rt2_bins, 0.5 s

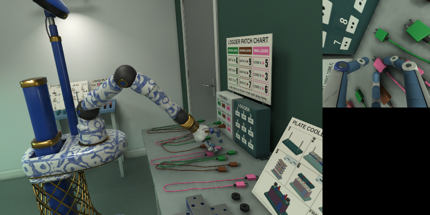R 673 -164 28, 70 -2 -72, -72 2 -70, 40, tips 0 -28 147, 25 14 146, -24 14 146. Base. Camera 257 -1191 547, 14 95 -26, 98 -18 -10

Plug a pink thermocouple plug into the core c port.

0 129 128 122 129 130 128 183 128 128 128 127 128 128 128 128 128 128 128 128
